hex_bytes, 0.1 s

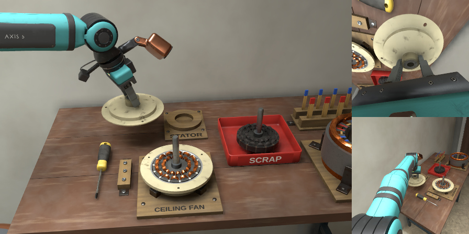R -140 505 902, 28 94 17, -51 -1 86, 41. Camera 639, -1 53 84, 100 3 0

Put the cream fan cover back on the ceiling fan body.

7BB6DC78882C801866FD0
